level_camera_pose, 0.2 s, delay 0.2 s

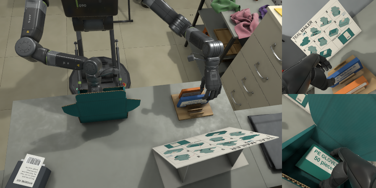R -115 983 505, 0 100 0, 14 0 -99, 83, tips 15 -2 124, 21 97 125, 4 97 125, -12 98 122, -28 94 108. L 385 878 544, 1 100 -5, -18 5 98, 30, tips 15 -24 125, 21 -69 126, 4 -70 126, -12 -70 122, -27 -71 109. Base. Camera 1800, 8 86 51, 100 -9 0
R471746376500600500514500401083t500500500i500500500m500500500r500500500l500500500 L596719386501600495482505598030t500500500i500500500m500500500r500500500l500500500 B500500500

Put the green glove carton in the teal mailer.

R471744376500600500514500401088t500497500i500502500m500503500r500502500l500501499 L597730386501600495480505598030
